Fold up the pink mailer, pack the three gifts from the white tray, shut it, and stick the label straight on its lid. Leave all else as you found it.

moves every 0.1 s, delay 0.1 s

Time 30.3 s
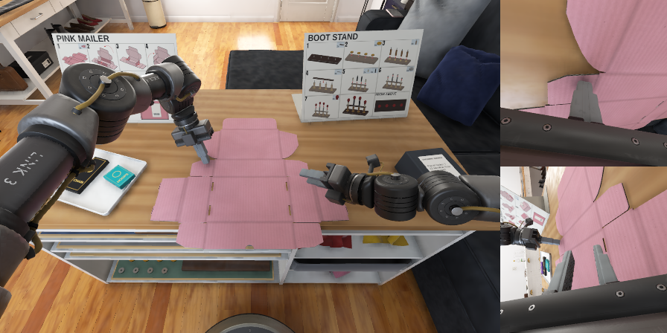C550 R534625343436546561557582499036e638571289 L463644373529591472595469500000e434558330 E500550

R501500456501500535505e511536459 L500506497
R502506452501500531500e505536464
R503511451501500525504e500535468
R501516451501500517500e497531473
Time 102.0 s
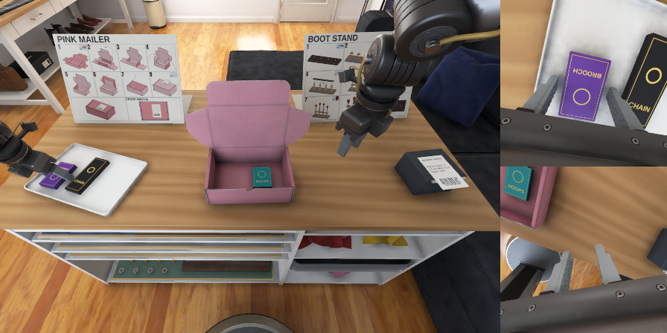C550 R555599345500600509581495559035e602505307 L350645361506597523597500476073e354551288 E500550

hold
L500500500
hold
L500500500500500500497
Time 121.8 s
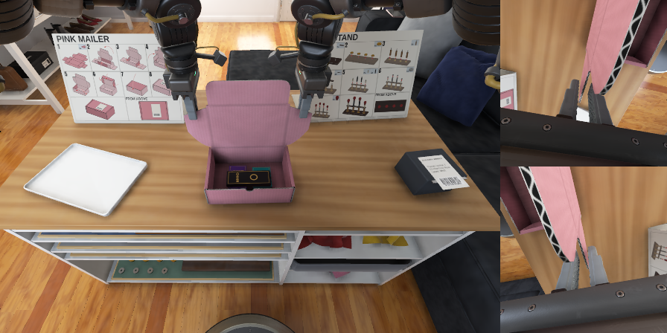C550 R533599376501600500498500600015e563514322 L461599375500600499502499400016e428514322 E500550

L500499499
R500500500500500500485 L500500500500500501485
hold
L500500500500500500500
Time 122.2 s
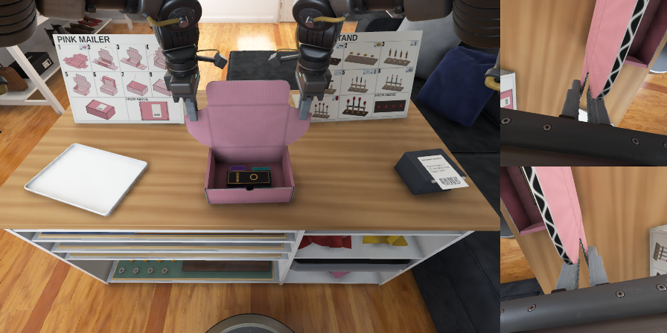C550 R533600377500600500498500600003e564515323 L461599375500600500502500400003e429515323 E500550

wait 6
L499499500
hold
hold
R499499495500516500500 L500499495500485500500
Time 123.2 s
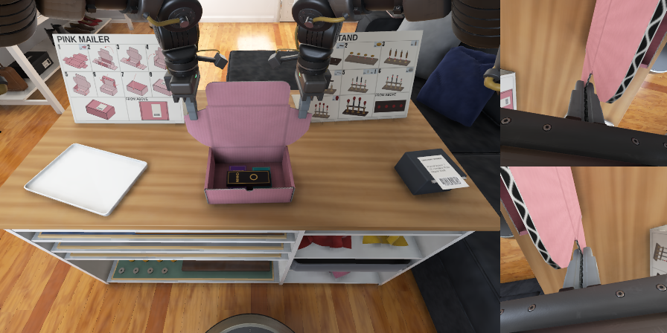C550 R533600377500600500498500600002e564515323 L461599375500600500502500400002e429514322 E500550

R499499490500531500500 L502499490500469500500
R497500487500538500500 L504499487500462500500
R496500488500538500500 L505500488500462500500
R494500489499539500500e504500500 L507500489500461499500e495499499
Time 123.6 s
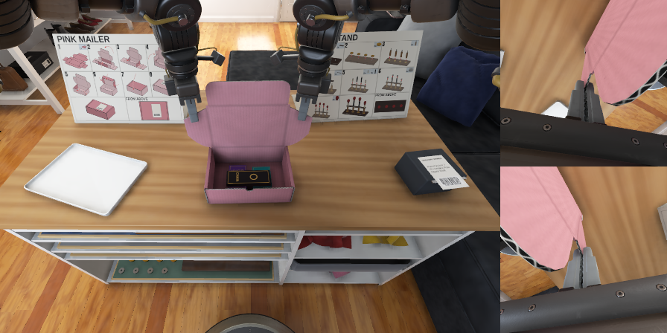C550 R532599373500600500539500592002e568517323 L462599371499600500542500409002e424516323 E500550

R492500490499538500500e501499500 L508500491500461499500e499498499
R491499491500539500500e499498499 L509499492500461500500e501498499
R490500491500539500500e497499500 L511500492500461500500e502499500
R489500493500538500500e496497499 L511500494500462499500e504497499
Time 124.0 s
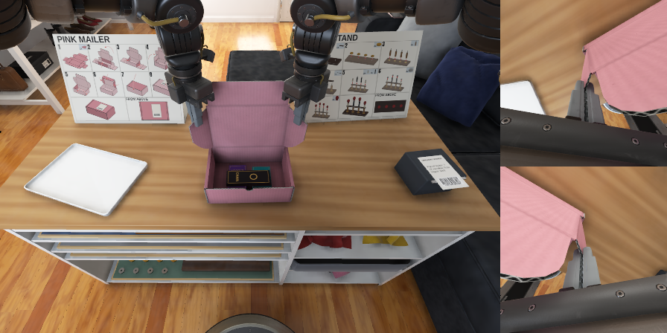C550 R529599369500600500581500558002e568516323 L465599368500600500584500445002e425515323 E500550

R489501494501538501500e497498499 L512500494501463499500e503497499
R489502494504535502500 L511501494505465499500e496501500
R490503492508532502500 L511503493508467498500e490504501
R492506489513526503500 L509506490513473498500
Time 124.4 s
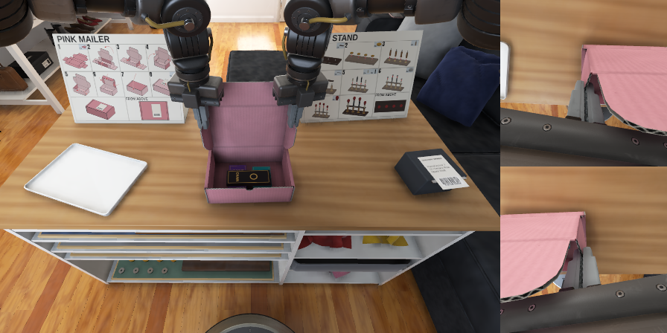C550 R525600367500600503599500516002e569515323 L469600365500600503599501488002e425515322 E500550

R494509487517519503500 L506508487518481498500
R497512484521512503500 L504512484521489498500
R499514483522506502500 L502514484523495499500
R500516485522501501500 L500516484523499500500
